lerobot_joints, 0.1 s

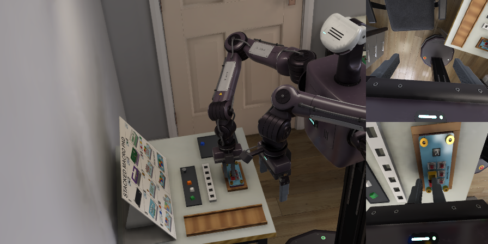R joints 79 68 -109 118 -57 -11 57, 366 -240 49, 3 17 -98, -98 22 0, 18. L joints 161 35 -130 112 -80 52 151, 403 192 442, 0 0 -100, 0 -100 0, 110. Torso joints 774. Base. Camera 877 1077 1532, -20 -74 -65, -94 33 -9
{"right_j1.pos": 79.4, "right_j2.pos": 68.2, "right_j3.pos": -109.0, "right_j4.pos": 118.0, "right_j5.pos": -57.1, "right_j6.pos": -11.4, "right_j7.pos": 57.3, "right_grip.pos": 17, "left_j1.pos": 160.8, "left_j2.pos": 35.1, "left_j3.pos": -130.0, "left_j4.pos": 112.0, "left_j5.pos": -80.5, "left_j6.pos": 52.3, "left_j7.pos": 150.7, "left_grip.pos": 100, "t1.pos": 774.3, "forward.pos": 0.0, "left.pos": 0.0, "turn_left.pos": 0.0}

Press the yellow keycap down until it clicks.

{"right_j1.pos": 78.8, "right_j2.pos": 67.9, "right_j3.pos": -109.2, "right_j4.pos": 117.4, "right_j5.pos": -56.3, "right_j6.pos": -11.7, "right_j7.pos": 56.8, "right_grip.pos": 17, "left_j1.pos": 160.7, "left_j2.pos": 35.1, "left_j3.pos": -130.0, "left_j4.pos": 111.9, "left_j5.pos": -80.5, "left_j6.pos": 52.3, "left_j7.pos": 150.7, "left_grip.pos": 100, "t1.pos": 774.3, "forward.pos": 0.1, "left.pos": 0.0, "turn_left.pos": 0.0}
